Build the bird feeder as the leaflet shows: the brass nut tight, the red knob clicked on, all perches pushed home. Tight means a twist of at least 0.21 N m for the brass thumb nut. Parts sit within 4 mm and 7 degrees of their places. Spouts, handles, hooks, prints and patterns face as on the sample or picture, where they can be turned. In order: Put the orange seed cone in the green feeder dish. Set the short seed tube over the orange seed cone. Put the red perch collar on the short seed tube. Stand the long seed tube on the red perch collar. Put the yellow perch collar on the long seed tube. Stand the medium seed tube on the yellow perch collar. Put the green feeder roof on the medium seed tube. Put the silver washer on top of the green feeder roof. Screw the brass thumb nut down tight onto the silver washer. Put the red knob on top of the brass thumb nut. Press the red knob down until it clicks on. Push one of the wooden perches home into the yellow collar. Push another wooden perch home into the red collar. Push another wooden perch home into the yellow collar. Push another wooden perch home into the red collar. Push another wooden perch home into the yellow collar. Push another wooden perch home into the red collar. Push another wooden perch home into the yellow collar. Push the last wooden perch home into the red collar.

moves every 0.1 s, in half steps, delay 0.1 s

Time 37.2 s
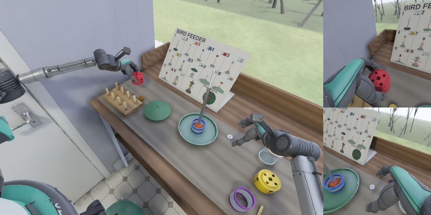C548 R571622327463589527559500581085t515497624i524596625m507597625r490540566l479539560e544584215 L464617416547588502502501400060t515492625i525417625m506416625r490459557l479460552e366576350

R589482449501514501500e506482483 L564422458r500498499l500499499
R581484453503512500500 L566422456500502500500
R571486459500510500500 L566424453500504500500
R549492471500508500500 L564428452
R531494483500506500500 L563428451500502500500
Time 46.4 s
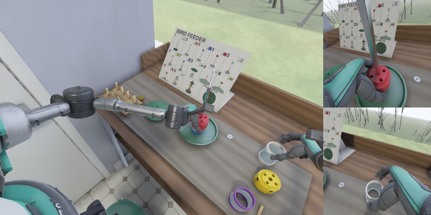C548 R597622312466588533570500572072t515502625i524588625m506590625r490540566l479539560e545582212 L534630349548588496492500400066t515494625i524412626m506413625r490460566l479461560e426592344

R500520500t500504500i500494500m500495500 L499496499500500497500t500506500i500494500m500492500
R500510500t500504500i500494500m500495500 L494492500501500499500t500507500i500492500m500491500
Rt500504500i500495500m500495500 L486490502501500501500t500506500
Rt500504500i500495500m500495500 L470480503501500504500e481486515
Rt500504500i500495500m500495500 L456474505500500506500t500502500i500498500e469484520
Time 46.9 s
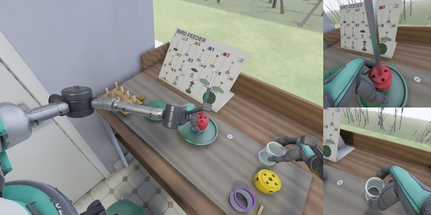C548 R597627312466588533570500572058t515508625i524580625m506583625r490540566l479539560e545584212 L532628349548587497492500400084t515502625i524404626m506403625r490460566l479461560e424592344

Rt500504500i500495500m500495500 L449470503e462486521
Rt500499500i500501500m500495500 L447474505500500503500
Rt500501500i499500500m500500501 L459480502500500503500
Rt501509500i499496500m500497500r500500499l500500499 L473486503
Rt501519498i499491499m500494498r500500497l500500497 L487492501
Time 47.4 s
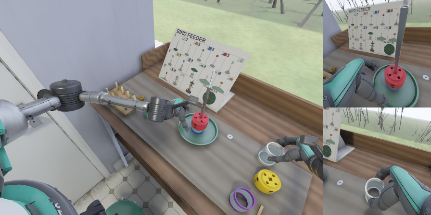C548 R597626312466588533570500572055t515509624i524578625m506579626r490540566l479539560e545584212 L520622350546589497492500400086t514504625i524402626m506403625r490460566l479461560e415589349

Rt501523497i499488498m500490497l501500497
Rr500500497
Rt501523496i499487498m500488497r500500497l501501498
Rl500500498
Rr500500497l500500498
Rr500500497l500500498 L500500500
L501500501
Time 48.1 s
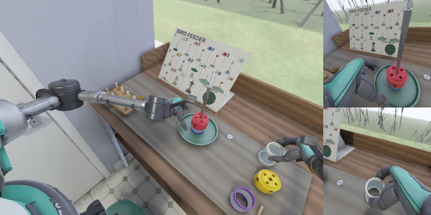C548 R597627312466588533570500572051t514511624i524577625m507578625r490540561l479540555e545584212 L519621350546589497492500400086t514504625i524402626m506403625r490460566l479461560e413588350

Rt502523497r500501498l500501498
hold
hold
Rm499489497r500501499l500501499 Lt501501500i500498499
Lt501509498i499490496m500494499r500500504l500501501
Lt500520492i498478489m499483493r498491529l501501514
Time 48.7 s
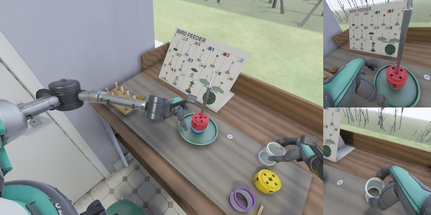C548 R597626312466588533570500572051t514511624i524577625m506577625r490541557l478541552e545584212 L519622350546589497492500400087t515505625i524402625m506403625r490460566l479461560e413588350

Rr499501499 Lt499527486i497473484m499477490r495457548l497480540
Lt500524484i498478485m498477487r494425538l492438539
Lt500514488m499484490r497425514l489416510
Rr500501499l500500499 Lt500506493i500495496m499489492r502451494l491435487
Lr503477490l499472483
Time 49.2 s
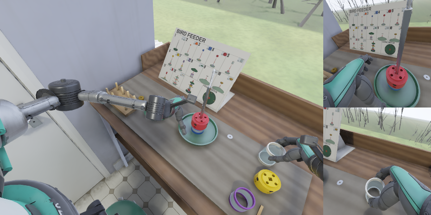C548 R597626312466588533570500572051t515511624i524577625m506577625r490542556l478542552e545584212 L519622350546589497492500400096t515536608i521371608m504374611r485386613l470392599e413588350

Lr502489493l501493492
R497496500 L497500503501502501500l501495494
R497488500 L494502505503508503500
R493472504 L488506511506516503500
R485454511 L481510518508528506500
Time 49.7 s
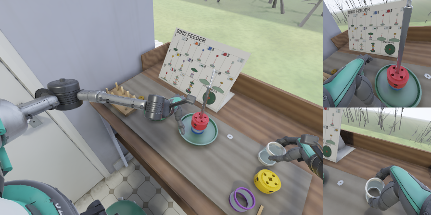C548 R597625312466588533570500572051t514511624i524577625m506577625r490543556l478542551e545584212 L518622351544590496489501401096t515536606i521371607m504370608r487370604l469376584e413588350

R475436517 L472514526511538509500
R464420522e510466493 L469518531514544512500
R455408528e510464499 L466520534514546512500
R452408530e507468505 L467518532514548512500
R450408532 L467516532516548512500
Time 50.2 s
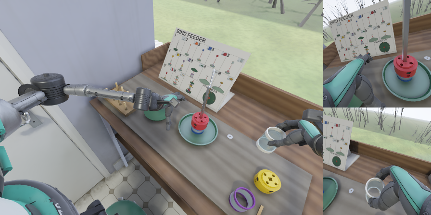C548 R588606318466588533570500572051t515511624i524577625m506577625r490543556l478542551e547577211 L511627358533594492453509412096t515536606i521371607m504369608r487370604l469375583e400585353

R450408532 L467518532516548512500
R449406533 L467520532515548513500e460470507
R447408534 L467520532515548513500
R446410536 L467518532514548512500
R445412534 L467520532514548512500
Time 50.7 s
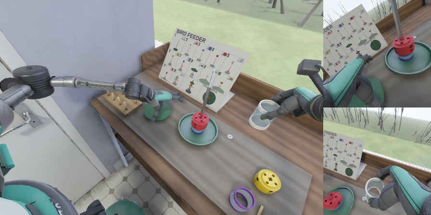C548 R575582326466588533570500572051t515511624i524577625m506577625r490543556l478542551e548569216 L502632367518598494419511443096t515536606i521371607m504369608r487370604l469375583e389578355

R443412536 L467520532515548513500
R443412536 L467518532516548512500
R440414535e490454542 L467518530515546511500
R437414535e487450545 L470516527514542512500
R436416537e482448546 L476512519511534509500
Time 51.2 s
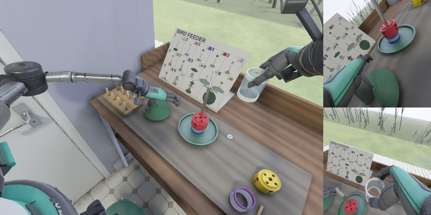C548 R560559336466588533570500572051t514511624i524577625m506577625r490543556l478542551e546559227 L493637375506600502402506482096t515536606i521371607m504369608r487370604l469375583e385575355

R433424537 L484510512507524507500
R430432536 L491504508504512504500
R430452534 L497502503501504501500
R437482525
R450520516
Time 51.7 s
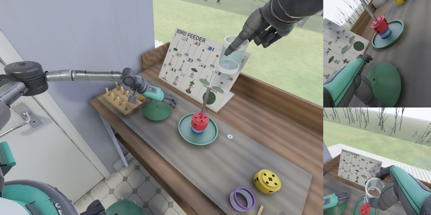C548 R542543345466588533570500572051t515511624i524577625m506577625r490543556l478542551e541548239 L490639378502600506400502497096t515536606i521371607m504369608r487370604l469375583e385575356

R467558508
R484586501
R496602498e518552470 L501500499
R499608499
R499610499
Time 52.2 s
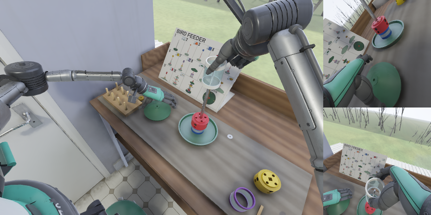C548 R536562347466588533570500572051t515511624i524577625m506577625r490543556l478542551e542556237 L490639378502600505400502497096t515536606i521371607m504369608r487370604l469375583e385575356

R499608499
R500606500
R500604500
R501594499e501536483
R499578499
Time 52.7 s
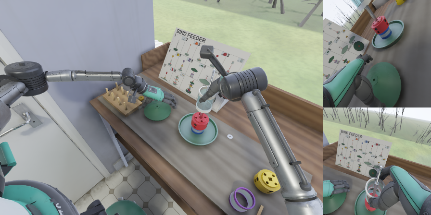C548 R536590347466588533570500572051t515511624i524577625m506577625r490543556l478542551e544570231 L490639378502600506400502497096t515536606i521371607m504369608r487370604l469375583e385575356

R499554499
R499534499
R501516499t503524497
hold
hold
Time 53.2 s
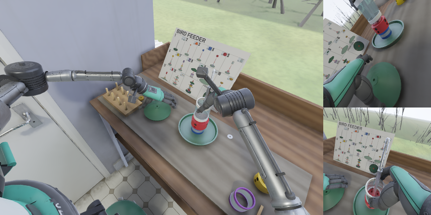C548 R536601347466588533570500572051t515511624i524577625m506577625r490543556l478542551e544575229 L490639378502600506400502497096t515536606i521371607m504369608r487370604l469375583e385575356

hold
hold
hold
R497498500
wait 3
R500502500
R503508500
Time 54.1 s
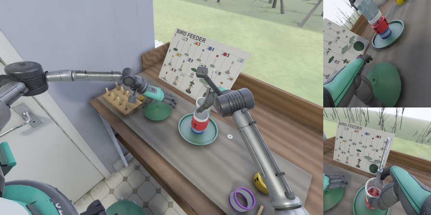C548 R535601347466588533570500572051t516511625i524577625m506577625r490543556l478542551e544575229 L490639378502600506400502497096t515536606i521371607m504369608r487370604l469375583e385575356

R503514500t501523497
R503514500501502501500
R501512501
R500508500
hold
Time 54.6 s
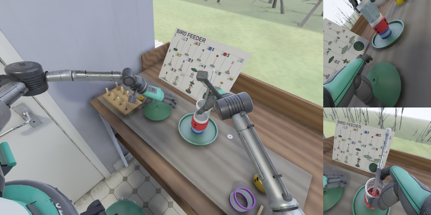C548 R536604347466588534570500571051t515511625i524577625m506577625r490543556l478542551e544577229 L490639378502600506400502497096t515536606i521371607m504369608r487370604l469375583e385575356

hold
hold
R500500500501500501500t500512499i499494499m500495499
R500500500503500503500t501500500i500499500m500499500
R501498499503500503500t500499500i500501500m500501500
R500498497503500503500t500499500i500502500m500502500
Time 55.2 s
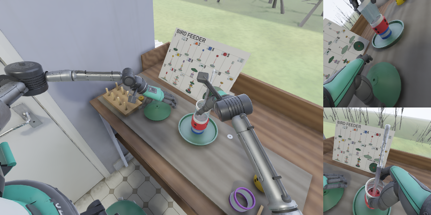C548 R536605347465587535570500571053t515509625i524577625m506578625r490543556l478542551e544577228 L490639378502600506400502497096t515536606i521371607m504369608r487370604l469375583e385575356

R499498499503500503500t500499500i500503500m500503500
R501496499t500498500i500503500m500503500
R507490493t500493500i500510500m500509500r500500503l500499503
R513484485497498497500t500489500i500514500m500514500r500499504
R527478473496498496500t500485500i500518500m500517500r500498507l501498506
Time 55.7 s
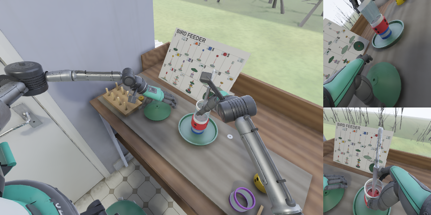C548 R537603346463586536570500571065t515505625i524585626m506585625r490542557l478541552e544578227 L490639378502600505400502497096t515536606i521371607m504369608r487370604l469375583e385575356

R539474459496498496500i500511500m500514500l501499503
R551480446497496497500i500508500r500500504e514482450
R558490436499492499500r500500502l500500502
R561510433499486501500r500500502
R558528433499480501500r500500502
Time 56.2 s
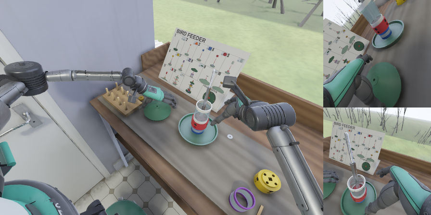C548 R549599333465588532567500574095t515491624i524602626m506601625r490541564l478540557e547574217 L490639378502600506400502497096t515536606i521371607m504369608r487370604l469375583e385575356

R558538433500478500500r500500502l500500502
R557540432500478500500
R557542432500478500500l501500501
R557542432500478500500
R557544432500476500500
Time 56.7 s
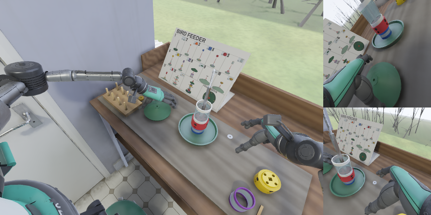C548 R564609315459588524551500586095t515491624i524602626m506601625r490541566l478539559e547577203 L490639378502600505400502497096t515536606i521371607m504369608r487370604l469375583e385575356

R557544432500476500500
R557544432499478499500
R557542435499478499500e497504497
R549538441499480499500
R541532449500482500500
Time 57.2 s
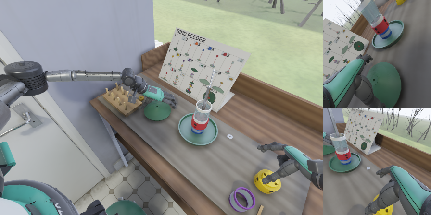C548 R579621297455588515533500595095t515491624i524602626m506601625r490541566l479540559e545580198 L490639378502600506400502497096t515536606i521371607m504369608r487370604l469375583e385575356

R529524463500486500500
R519514477499492499500
R508506490499496499500
R503500497
hold
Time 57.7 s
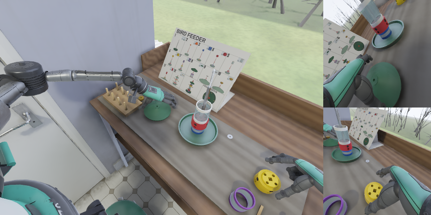C548 R584625290454588512524500597095t515491624i524602626m506601625r490541566l479540559e545581200 L490639378502600506400502497096t515536606i521371607m504369608r487370604l469375583e385574356

hold
hold
R500512500t500506500i500497500m500495500
R500524500
R500536500t500505500m500495500
R500542500t500505500i500497499m500495500
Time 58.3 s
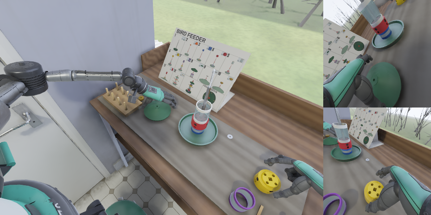C548 R585628290454588511524500597086t515497624i524599626m506597625r490541566l479540559e545582201 L490639378502600506400502497096t515536606i521371607m504369608r487370604l469375583e385574356

R499536501t499506500i500496500m500495500
R499524501i500496500m500495500
R499512499t500505500i500495500m500495500
Rt500505500m500495500
Rt500505500i500496500m500495500
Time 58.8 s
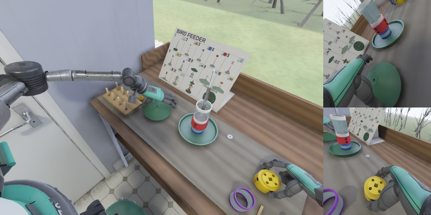C548 R584635290454588511524500597072t515504624i524592626m506590625r490541566l479540559e544585203 L490639378502600506400502497096t515536606i521371607m504369608r487370604l469375583e385574356

Rt500505500i500495500m500495500
Rt500505500i500495500m500495500
Rt500499500i500496500m501500500
Rt500499500i500495500m500501500
Ri500495500
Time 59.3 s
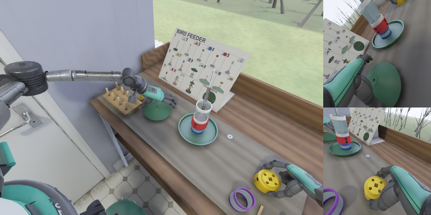C548 R584635290454588511524500597065t515506624i524586625m506587625r490541566l479540559e544585203 L490639378502600506400502497096t515536606i521371607m504369608r487370604l469375583e385574356

Rt500501500i499500500
Rt501513500i499497500m500494499r500500499l500500499
Rt501524498i499491499m500489498r500500497l500500497
Rt502531496i499486499m500485498
Ri499485499m500486498r500500497
Rt502530495i499484498m500484497r500500497l501501498
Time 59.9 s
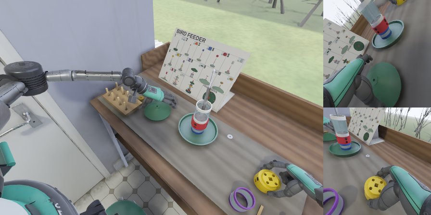C548 R584635290454588511524500597061t515509624i523585625m506585625r490541564l479540557e544585203 L490639378502600506400502497096t515536606i521371607m504369608r487370604l469375583e385574356

R500498500l501501498
R500492500r500500497l501501498
R497482503500502500500r500500497l500500498
R490466512500504500500
R479450522500508500500r500501497l500500498
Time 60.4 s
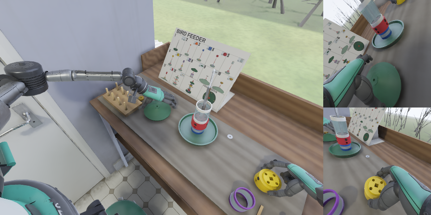C548 R584634291454588512525500597060t515509625i524584625m506585625r490541560l479541554e544584202 L490639378502600506400502497096t515536606i521371607m504369608r487370604l469375583e385574356

R467434535500510500500
R460424545500514500500e508472485
R454418553501516501500r499501499l500501499e508468490
R452416552501516501500
R452412552500516500500
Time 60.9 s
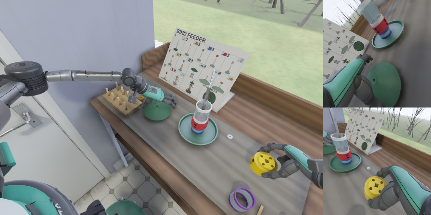C548 R576617300456588516535500594060t515509625i524584625m506585625r490542557l479541552e546579198 L490639378502600506400502497096t515536606i521371607m504369608r487370604l469375583e385575356

R455410549500518500500r500501499
R457406545501518501500
R458406543501518501500
R460404542500518500500
R461404541500516500500
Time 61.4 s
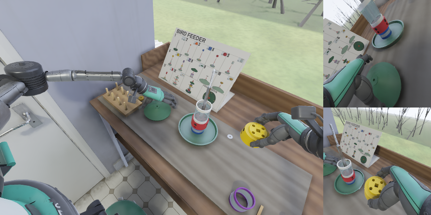C548 R564593313458588523549500587060t515509625i524584625m506585625r490543556l478542551e547572202 L490639378502600506400502497096t515536606i521371607m504369608r487370604l469375583e385574356

R463402539500516500500e505458538
R464402538500516500500
R463404537500518500500
R461406538500518500500
R460412542500516500500
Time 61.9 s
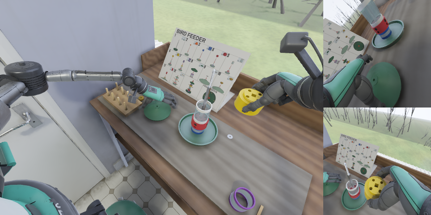C548 R555568323463588529562500578060t515509625i524584625m506585625r490543556l478542551e548562213 L490639378502600506400502497096t515536606i521371607m504369608r487370604l469375583e385575356

R458422546500516500500
R452442554500516500500
R449462560500516500500e477460561
R450486561500514500500
R454502556501514499500
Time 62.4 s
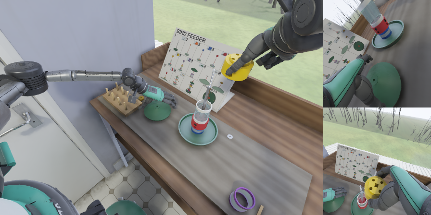C548 R543551337467588534573501568060t515509625i524584625m506585625r490543556l478542551e545551229 L490639378502600506400502497096t515536606i521371607m504369608r487370604l469375583e385575356

R465514542500510500500
R479512527500506500500
R491506511
R497502503
hold
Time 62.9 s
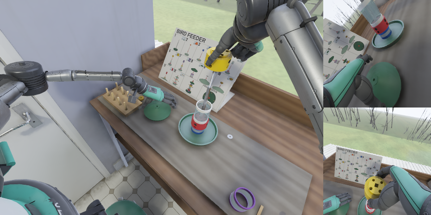C548 R535553347470588536578501562060t515509625i524584625m506585625r490543556l478542551e541549238 L490639378502600505400502497096t515536606i521371607m504369608r487370604l469375583e385574356

hold
hold
R499506499499498499500
R497514497497496497500
R497530497496494496500
R499548499
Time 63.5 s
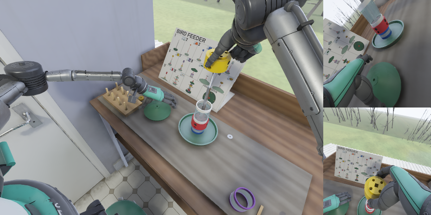C548 R535554347470589535577501563060t515509625i524584625m506585625r490543556l478542551e542549237 L490639378502600506400502497096t515536606i521371607m504369608r487370604l469375583e385574356

R500562500497498500500
R500562500
R499550499e506518489
R499536499
R499526499
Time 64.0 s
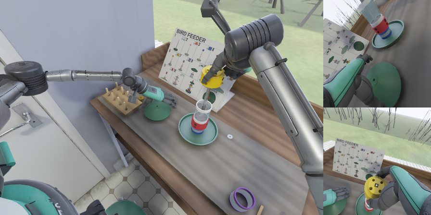C548 R535569347471590533576501565060t515509625i524584625m506585625r490543556l478542551e543556235 L490639378502600505400502497096t515536606i521371607m504369608r487370604l469375583e385574356

R500530500
R500548500
R500570500
R499582499
R499580499e503532486
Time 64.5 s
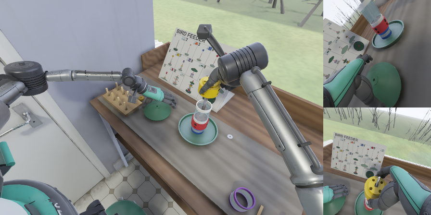C548 R535580347471590533576501565060t515509625i524584625m506585625r490543556l478542551e544561233 L490639378502600506400502497096t515536606i521371607m504369608r487370604l469375583e385574356

R500562497e503522489
R499540499
R499522499
R500510500
R500504500
